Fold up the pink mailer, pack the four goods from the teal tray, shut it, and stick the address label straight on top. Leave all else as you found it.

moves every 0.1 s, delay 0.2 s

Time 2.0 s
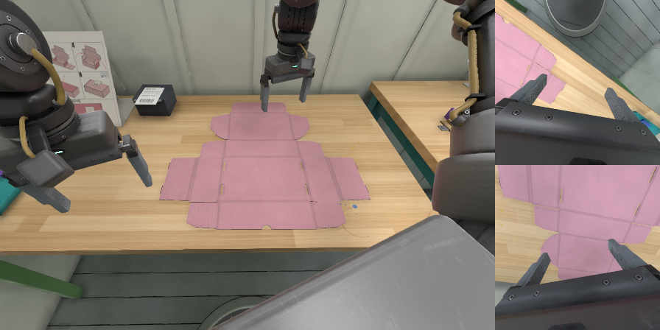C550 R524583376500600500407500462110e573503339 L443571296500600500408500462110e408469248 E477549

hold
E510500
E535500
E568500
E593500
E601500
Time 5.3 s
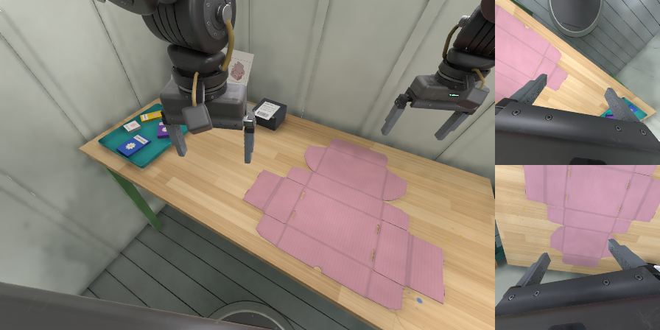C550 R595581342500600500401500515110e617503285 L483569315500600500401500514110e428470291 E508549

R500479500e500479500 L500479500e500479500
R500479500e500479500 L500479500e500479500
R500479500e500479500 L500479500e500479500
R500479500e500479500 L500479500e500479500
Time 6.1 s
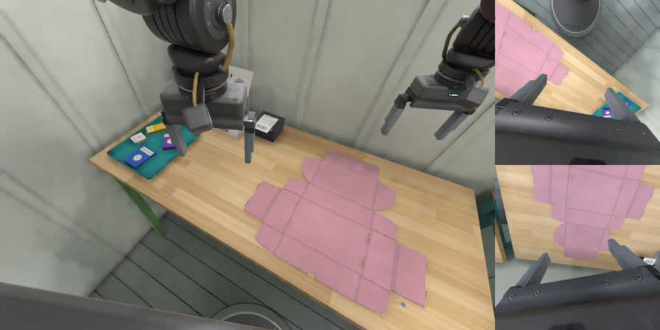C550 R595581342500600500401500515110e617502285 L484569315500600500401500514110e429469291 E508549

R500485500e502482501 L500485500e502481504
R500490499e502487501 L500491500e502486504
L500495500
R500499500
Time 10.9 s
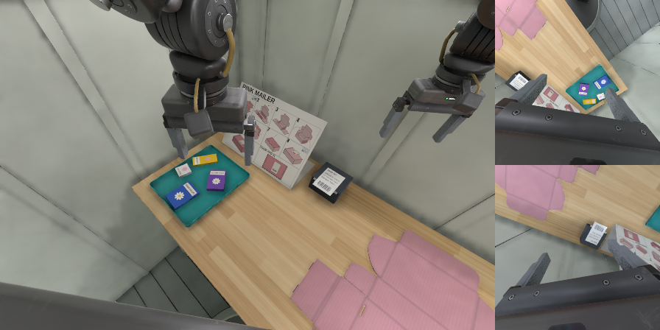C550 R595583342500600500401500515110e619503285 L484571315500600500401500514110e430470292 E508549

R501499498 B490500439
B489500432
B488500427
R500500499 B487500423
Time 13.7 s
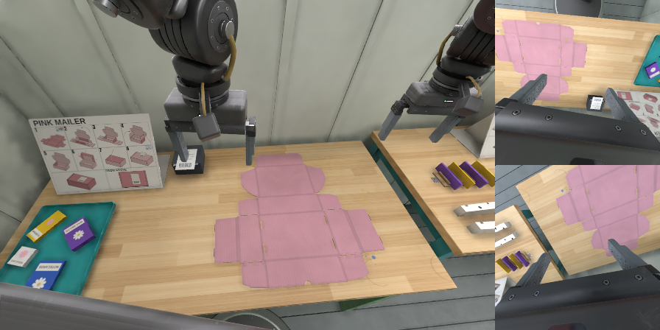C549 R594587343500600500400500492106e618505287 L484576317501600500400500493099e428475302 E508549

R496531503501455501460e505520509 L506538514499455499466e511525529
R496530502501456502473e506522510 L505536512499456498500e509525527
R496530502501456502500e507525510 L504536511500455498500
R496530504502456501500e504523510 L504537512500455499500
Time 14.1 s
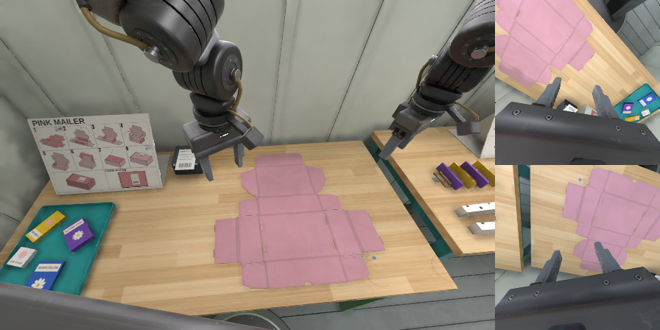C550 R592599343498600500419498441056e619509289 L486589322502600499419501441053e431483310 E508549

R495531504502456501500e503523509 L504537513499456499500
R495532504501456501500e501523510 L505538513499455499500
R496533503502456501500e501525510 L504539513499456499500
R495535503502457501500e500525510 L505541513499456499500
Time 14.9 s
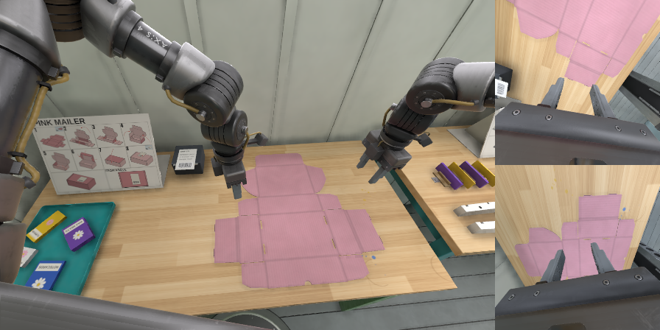C550 R588629347494600500539502408050e620532299 L490625334505600500540498408050e438516333 E508549

R495542504503456501500e493527510 L505548513498455499500
R496541503503456501500e495530508 L505547513498456499500
R496542503503456501500e491529509 L505548513498456500500
R495541503503457501500e490529508 L505547513498457500500e497557506
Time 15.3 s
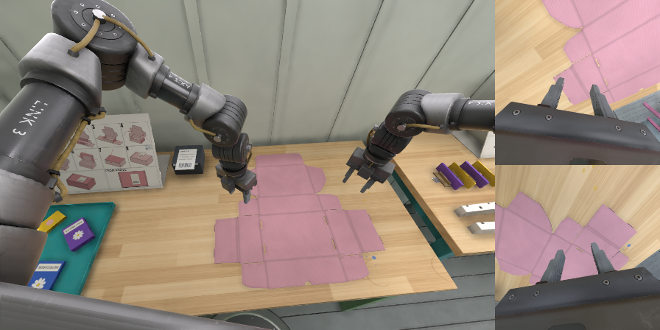C550 R587645348494600500582505442050e618541302 L492643338506600500583495444050e440531338 E508549

R495535504503462500500e491527507 L504539511498464499500
R496528502503470500500 L501530508499472499500
R498515501502483500500 L501515505500484500500
R501505499501494500500
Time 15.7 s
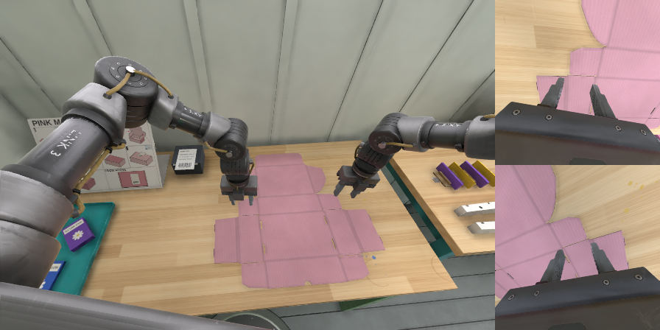C550 R585661350493600499600507501050e613554306 L494661343507600500600493502050e440555340 E508549

L501499499
hold
hold
R499512501 L500513501
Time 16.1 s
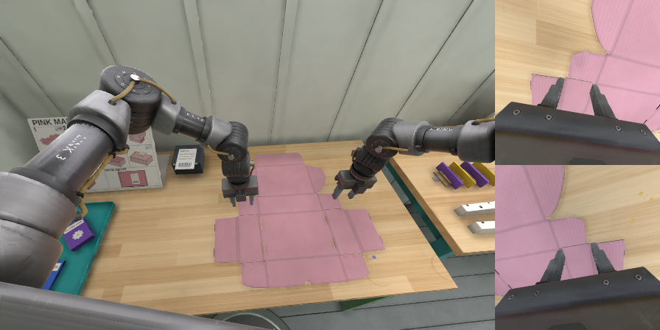C550 R585663350493600500600507506050e613555307 L494662344507600501600493507050e440556340 E508549

R500525501 L500526500
R500533500e495531499 L500533499
R500530500e495528499 L501530501
R500523499 L501522500
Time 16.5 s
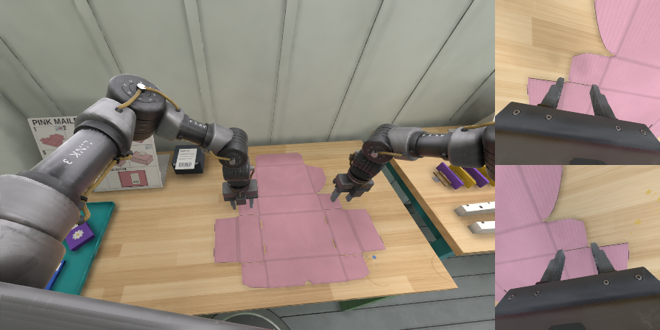C550 R585671350493600500600507506050e611563307 L494671344507600500600493507050e442563339 E508549

R499514499500500500500 L501514499e498517497
R498506499 L502506500e498511498
R496502499 L503503500e498510498
R494501500 L506502501e503504499
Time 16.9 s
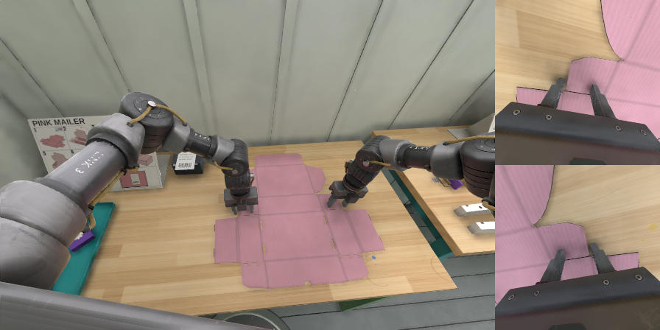C550 R584678350493600499600507506050e609569307 L495678344507600500600493507050e443569338 E508549

R493500500 L507501501500500499500e502503499
R495496500 L507497501e501498500
R497491500500500501500 L505492500
R495483500500500503500 L506483500500500497500
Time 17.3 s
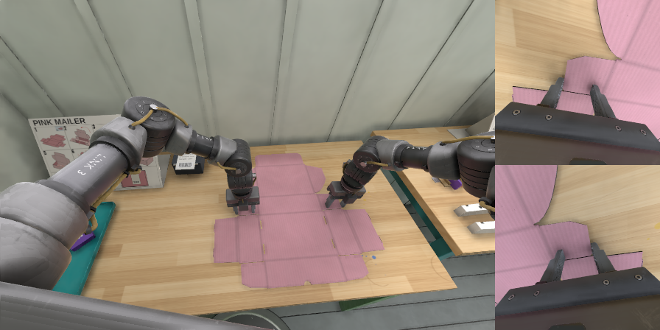C550 R583678350494600500600506506051e608569308 L496678345506600500600494507051e444571338 E508549

R492477499500500505500 L508477500500500494500
R488474499500500507500 L512473500501501492500
R484474499499500508500 L516473501501501492500
R478475499499499509500 L522474501500500491500
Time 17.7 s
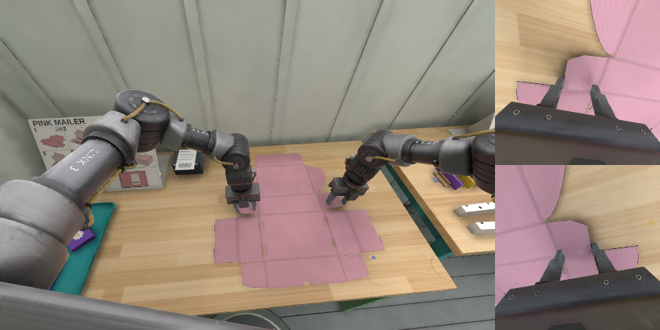C550 R581670350489599500599511506051e612563306 L498670345511599501599489506051e440566339 E508549

R474478499499499511500 L527477502500500489500
R470483498499500512500 L532481502501500488500
R467488498499500511500 L534488502501500489500
R466496498499500508500 L536496502500500492500
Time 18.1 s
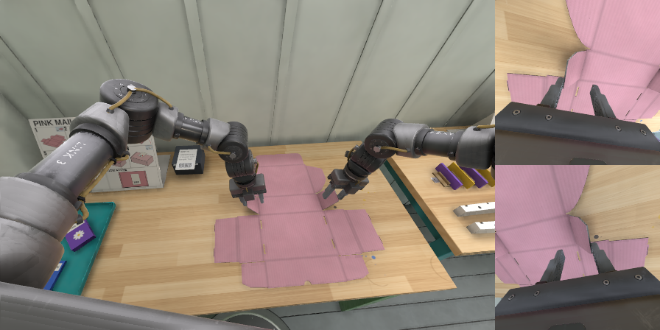C550 R574661350479598499598521506051e615560306 L505661346521598502598479506051e438563340 E508549

R466504498499500506500 L536504502500500494500
R469513498 L533514502e525512496
R473521499 L527522502e528515495
R479529499 L521530501
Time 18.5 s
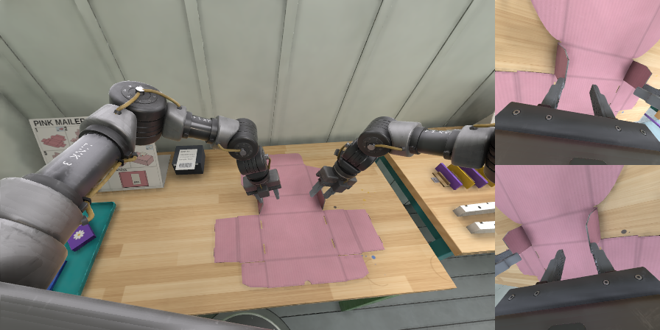C549 R560658349470595498595530506049e613560307 L520658347531595503595469506049e443563340 E508549

R483530500 L518529502
R488526500 L512526501
R492523498 L507524499
R495516498 L504516499
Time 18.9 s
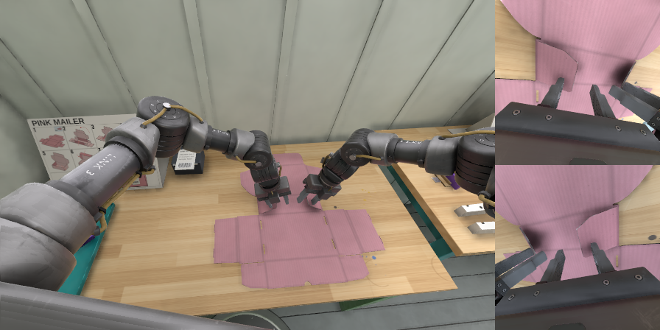C550 R551669347469595497595531506050e607568308 L528669346531595502595469506050e453570336 E508549

R499507500 L501507500500500500500
R505491501501500498500 L496492501500500502500
R511479502501500496500 L490480500500500504500
R520473502500500493500e508473500 L480473499500500506500
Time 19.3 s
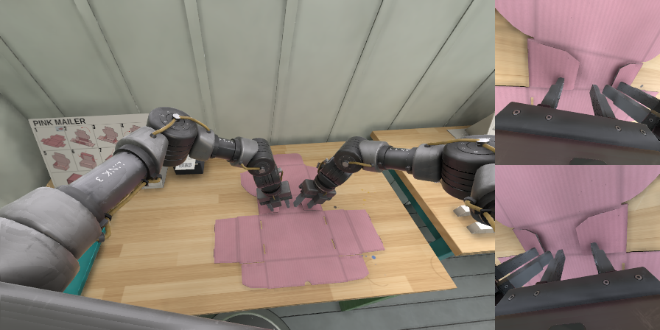C550 R551673348470595498595530506050e604572309 L529673346530595502595470506050e456574335 E508549

R526477501500500491500e506472500 L472476498499500508500
R531486501501500490500 L468485497499500510500
R532494499501500491500 L468494495499500510500
R530502483500500494500 L474503479499500507500
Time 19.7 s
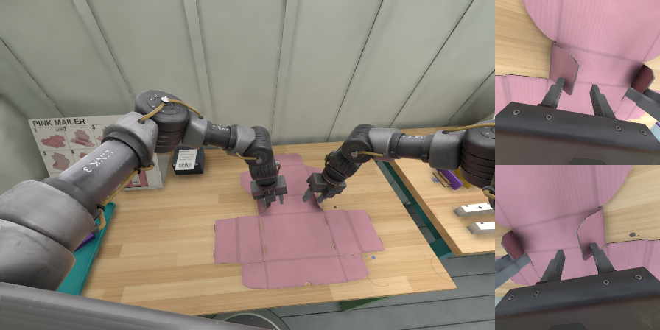C550 R559664348479598499598521506050e607564310 L520664346521598502597479506050e453567337 E508549

R526508464500500496500 L480508461499500504500e493503501
R523511451500500497500 L484511448500500503500e495506500
R523511447 L484510444500500502500
R524512446500500498500 L484511443500500502500
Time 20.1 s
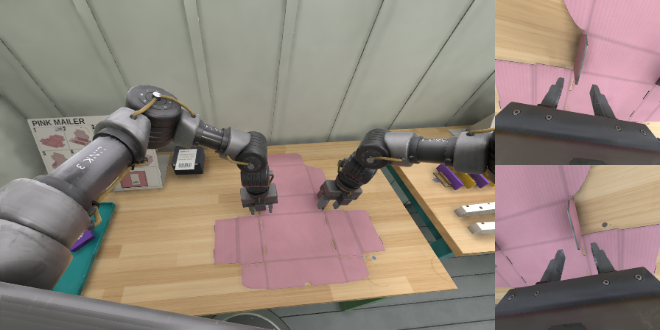C550 R572666336488599500599512506050e617561303 L509667332512599501599488506050e449565338 E508549

R524512448500500498500 L484512445499500502500
R524512448499500498500 L484512445499501503500
R523511449499500498500 L484511446e515517493
R520509456e524511470 L487509454500500502500
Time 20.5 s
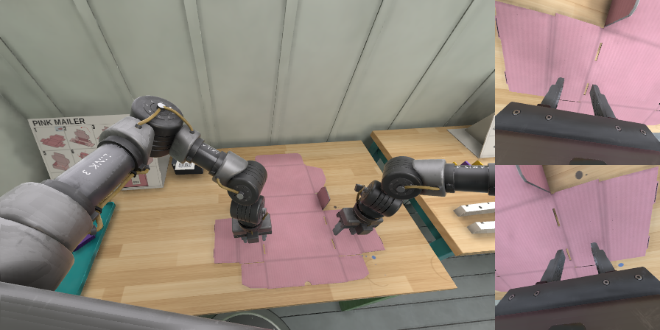C550 R581671314491600500599509506050e631564291 L502671309509600501599491506050e450572337 E508549

R515507467500500499500e519511474 L490507465
R508504482500500499500 L494504481
R502501494 L497502493
hold
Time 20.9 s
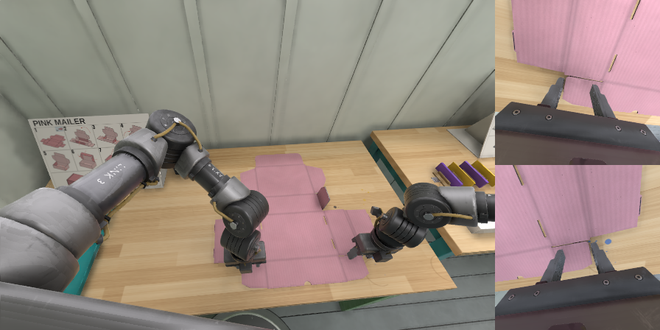C550 R588674300493600500600507506050e638568282 L498674295508600501600492506050e455578335 E508549

hold
R500500500
R500503500 L500502500
R499509500 L498508501500500501500
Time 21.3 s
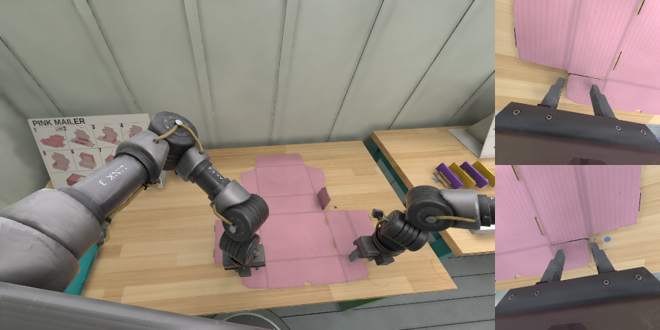C550 R588674300493600500600507506050e638568281 L498674294508600501600492506050e455578334 E508549

R498511500 L497511501
R499510500 L498510501
R498506500 L501506500
R497503499 L504503500
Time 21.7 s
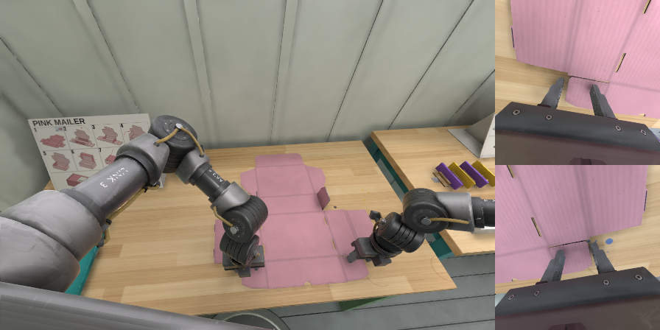C550 R587678300493600500600507506050e637570281 L497678294507600501600493506050e455581333 E508549

R495501499 L506501500
R493501499 L508501500
R493499499 L506499500
R496494500 L504494500
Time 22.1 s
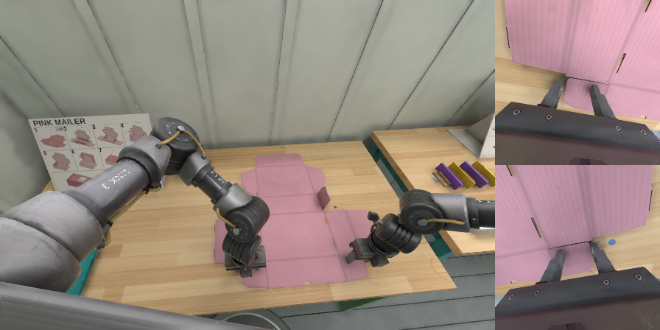C550 R586678300494600500600506506051e637571282 L498679295506600501600494506051e456581333 E508549

R496487500500500502500 L504487500500500497500
R494480500500500504500 L506480500500501496500
R490476499500500506500 L510476500500500494500
R486473499499500507500 L514473501501500492500
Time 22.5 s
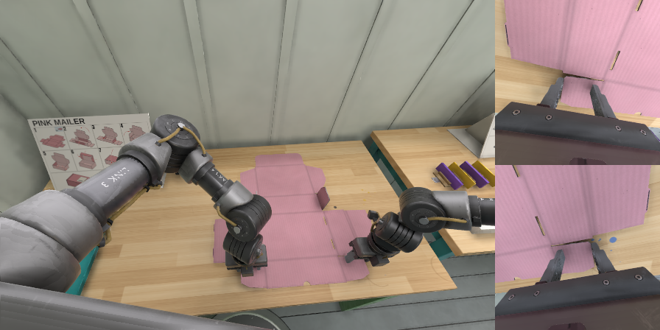C550 R585674300492600500600508506051e637568282 L499674295507600500600493506051e456578334 E508549

R481474499499500509500 L519473501501500491500
R476476499499500510500 L524475502500500490500
R472480498499500511500e503492498 L529480502500500489500
R468485498499500512500 L533485503501500488500
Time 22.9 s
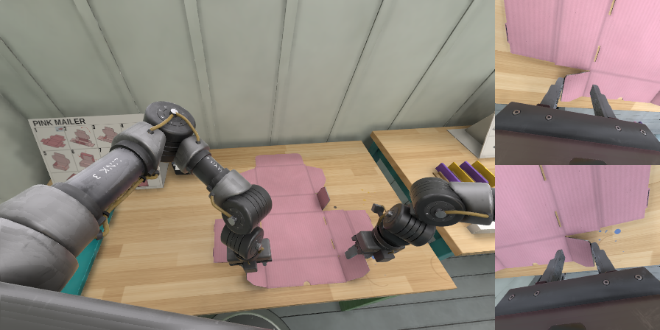C550 R579663300483598499598517505051e640563280 L505663295517599501598483506051e455571336 E508549

R466492498499500510500 L535492503501500490500e505501499
R465500498500499507500 L536499503500500493500e510505497
R467508498500499505500 L535508503500500495500e515509494
R471517499 L530517502e516516492
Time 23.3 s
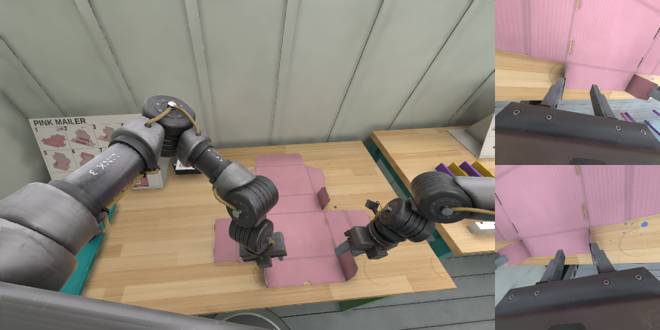C549 R568658299472596498596528505050e640562282 L517658296528596502596472505050e457569337 E508549

R476525499 L524525502
R481532499 L519531502
R485528500 L515527502
R490526499 L510526500
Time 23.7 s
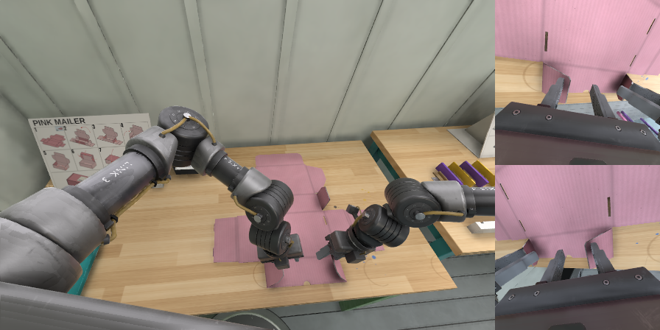C550 R555666298469595498595531506050e630571289 L529666296530595502595470505050e464576332 E508549

R494520498 L506521499
R497512499 L503512499
R502498500500500499500 L498498500500500501500
R507485501500500497500 L493485500500500503500
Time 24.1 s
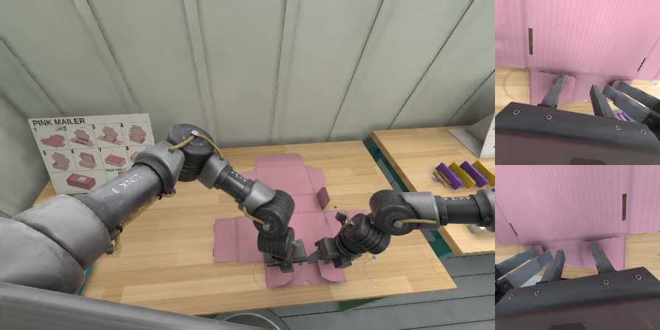C550 R553674298469595498595531506050e628577290 L532674297531595502595469505050e465583330 E508549

R515476501500500495500e505475504 L485475499499500505500
R523474502501500493500e505470503 L477474498499500507500
R529481501501500491500 L470482498500500509500
R533490502501500490500 L467490498500500510500
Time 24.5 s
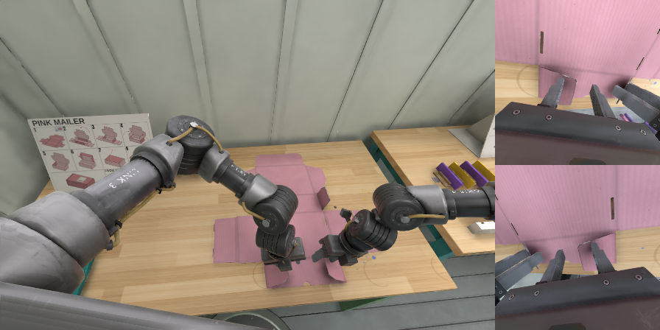C550 R558666298476597499597524506050e629569291 L526666296524597501597476505050e465576332 E508549

R527489502499504491500 L474497508498495508500
R514477504498510494500 L489500526497487502500e482494507
R504473504498519497540 L503503536496480498540
R501482501498526499540 L512504535494475496500
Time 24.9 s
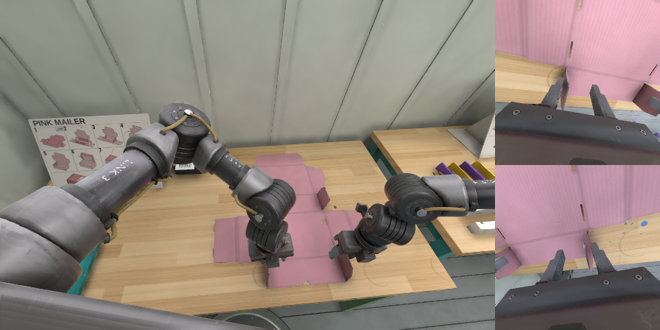C550 R568660299487599499599513499050e630561291 L516664301515599501598485514050e461571334 E508549

R503493498497531500540 L521505527493471495500
R505498497497533500540 L529506519491468494500
R505499497497535500539e504498497 L534507514490467493500
R505499497498535500500e504496497 L535507513490466493500
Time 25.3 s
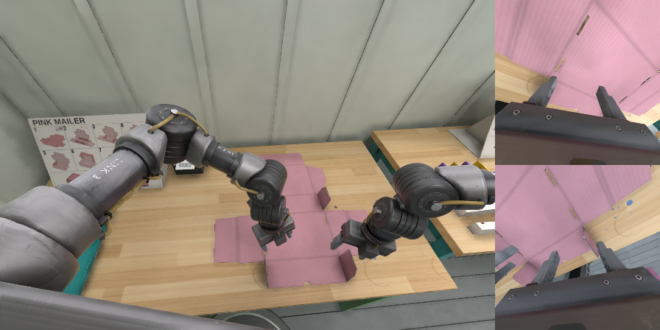C550 R570654299488599501590512459086e633558290 L525666312522598498583482552090e457575335 E508549

R504499498498534500500 L535507513490466493500
R504499497498534501500 L535507513490466493500
R504499497498534501500 L536507513490466493500
R505499497498535500500 L537507512491466494500
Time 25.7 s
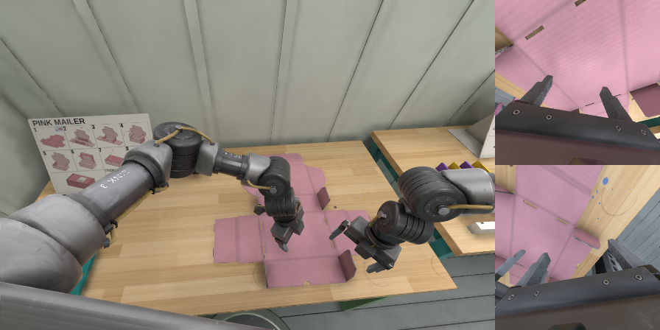C550 R572654298488599504559510420110e635558288 L539669318532595497547487587090e460584331 E508549

R505499498497534500500 L534507511491468494500e516517487
R504499498498531500500 L529506510492472494500e514513489
R503499498498523500500 L520504507494480496500e509511491
R501500499499511500500 L510501503498490498500e505506495
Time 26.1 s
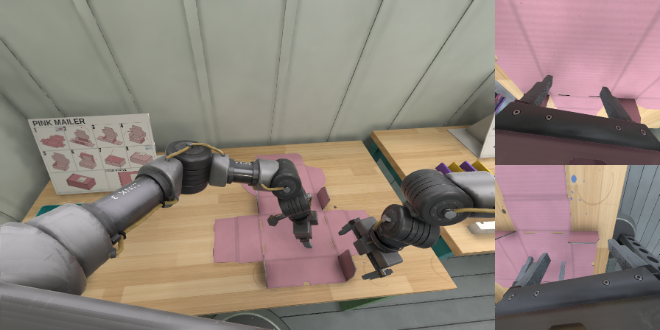C550 R573654297490599506521508403110e635558287 L552672322540592500508497600090e464591327 E508549

hold
hold
hold
R499513499500500500500 L500507499
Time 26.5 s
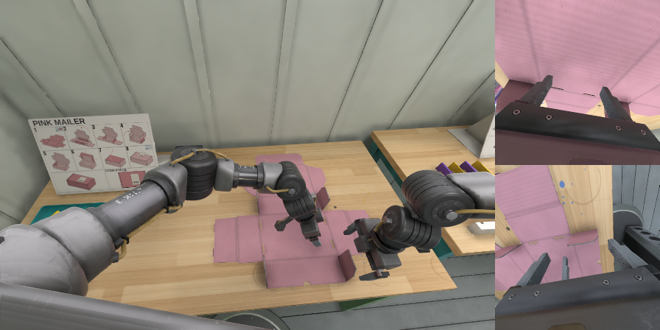C550 R574654297491599506506507400110e635558287 L556672323542591502494500600090e467593324 E508549

R499526499 L501513499500501500500
R500533499 L501514499
R501529500e498520498 L500511500
R500517500e498510500 L500508499
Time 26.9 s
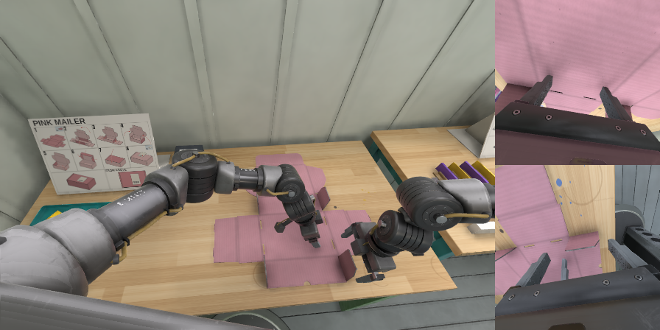C550 R574661297491599506506507400110e635562287 L556676323542591502495500600090e467595324 E508549

R499506501 L499508499
R499500507 L499508499500500500500
R500497514
R500490518501500500500
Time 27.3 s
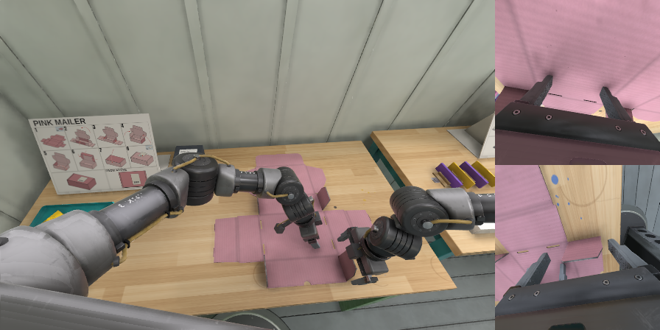C550 R574667297491599506506507400110e634568287 L557677323543590502495500600090e468596323 E508549

R500483519502501500500
R498479527504501501500
R498481532
R498485537504500500500
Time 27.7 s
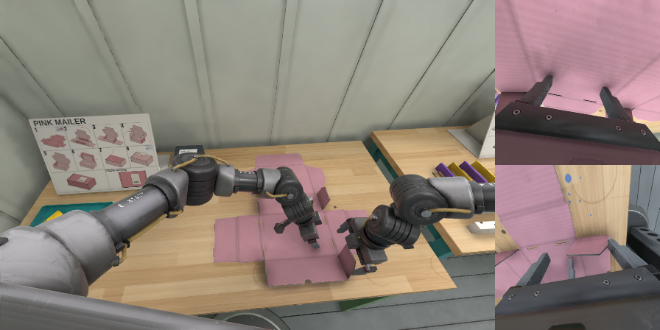C549 R574661305491599507506508400110e633563290 L556677324543590502495500600090e467596323 E508549

R498491540505500500500
R498498540505500500500e491495510
R498504539
R499509534503500500500
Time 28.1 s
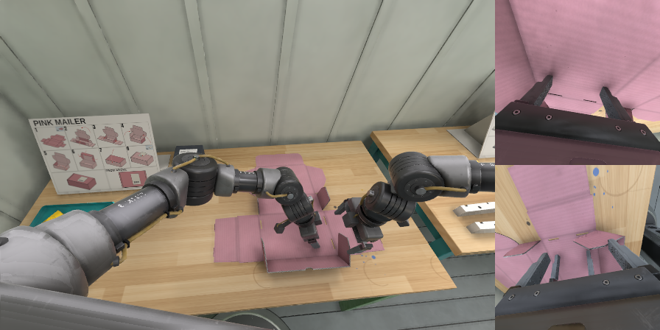C549 R573656317491599510506510401110e631559292 L556677324543590502495500600090e467596323 E508549

R499511528
R500509518
R500505510
R501495499
